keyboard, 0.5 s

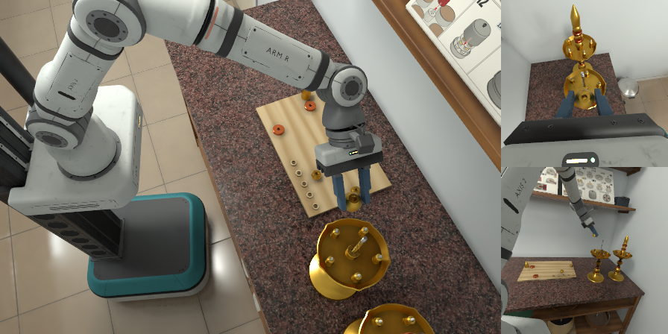R 184 691 276, 19 75 -64, -96 -1 -29, 37. Base. Camera 1060, -2 89 45, 100 2 0

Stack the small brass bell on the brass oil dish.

> d20 f6 s56 x12
